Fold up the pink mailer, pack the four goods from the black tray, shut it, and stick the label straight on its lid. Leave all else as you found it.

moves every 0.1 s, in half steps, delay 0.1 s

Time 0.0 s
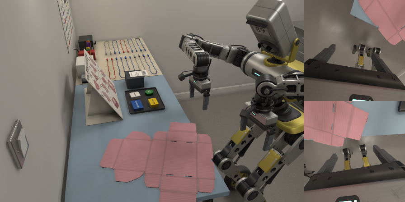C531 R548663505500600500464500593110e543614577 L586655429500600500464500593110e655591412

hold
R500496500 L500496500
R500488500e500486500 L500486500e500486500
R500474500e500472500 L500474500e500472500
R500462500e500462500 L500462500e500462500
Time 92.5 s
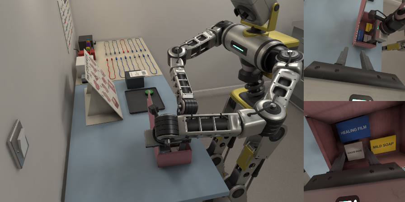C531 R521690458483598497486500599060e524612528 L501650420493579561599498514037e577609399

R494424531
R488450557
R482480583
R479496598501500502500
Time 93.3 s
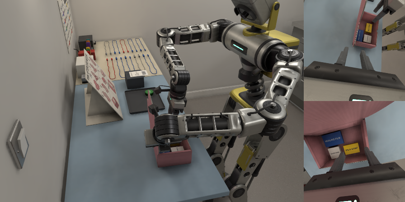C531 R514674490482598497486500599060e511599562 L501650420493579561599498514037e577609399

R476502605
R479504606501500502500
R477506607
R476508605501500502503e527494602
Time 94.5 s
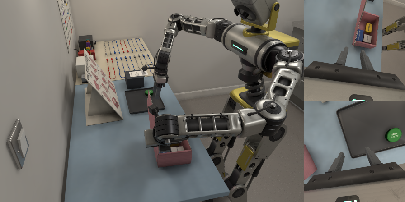C531 R498678555479598497486500599066e533597619 L501650420493579561599498514037e576609399

R475512603
R475510603499500503500
R474510601
R476510593501500502503
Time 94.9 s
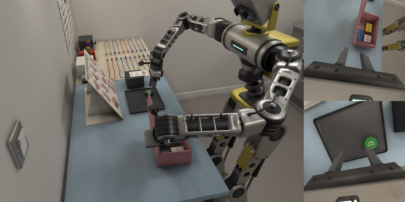C531 R492681577479598497486500599066e547599630 L501650420493579561599498514037e577609399

R485506559
R493502524
R498500505
hold
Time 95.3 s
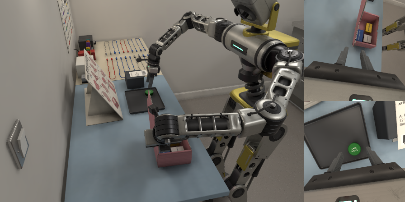C531 R489682590478597497485500599069e552599633 L501650421493579561599498514037e576609399

hold
hold
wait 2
R501526497
R502552495e476502490
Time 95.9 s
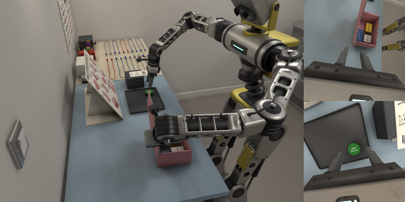C531 R489684590478597497486500599069e552599633 L501650420493579561599498514037e576609399

R503558496e472502486
R501546497
R500534500
R500522500
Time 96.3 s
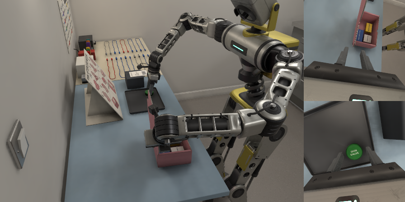C531 R489694590478598497486500599069e547600630 L501650420493579561599498514037e577609399

R500512500
Re505508502
hold
R501500502
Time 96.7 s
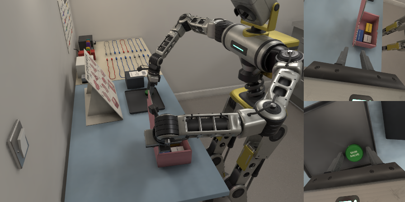C531 R489696590478597497486500599069e546601630 L501650420493579561599498514037e577609399

hold
R500500500500500500476
hold
hold
hold
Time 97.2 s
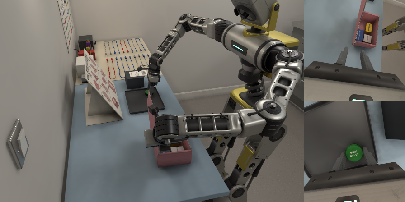C531 R489696590478597497486500599051e547602630 L501650420493579561599498514037e577609399

R500490500
R500470500
R500456500
R500452500
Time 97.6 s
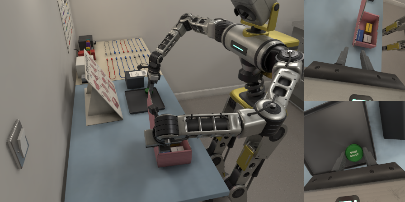C531 R489692590478597497486500599051e548601631 L501650420493579561599498514037e577609399

R500462500
R500482500
hold
hold
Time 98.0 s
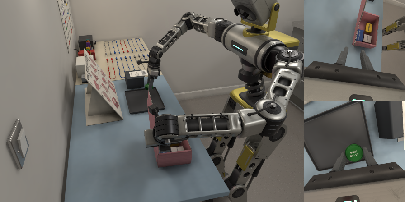C531 R489686590478597497486500599051e551600632 L501650420493579561599498514037e577609399

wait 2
R508492457
R518486412
R521482394
R522482396e444492465
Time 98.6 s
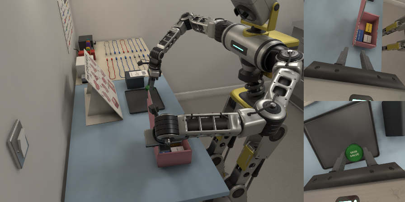C531 R491684581478597497486500599051e547600630 L501650421493579561599498514037e576609399

R522482396
R522482396
R522484396
R521484397
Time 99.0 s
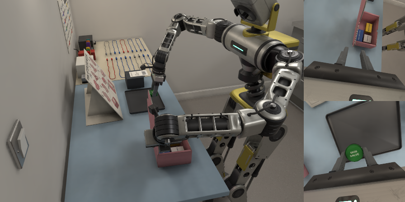C531 R497680556478597497486499599051e532599618 L501650420493579561599498514037e577609399

R522484396
R522484396e443496422
R521482397e447494413
R521482397e453494407
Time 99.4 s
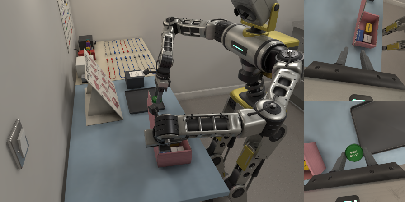C531 R501677536478598497486500599051e522599605 L501650421493579561599498514037e576609399

R521484397
R516486397
R506492396
R496496395
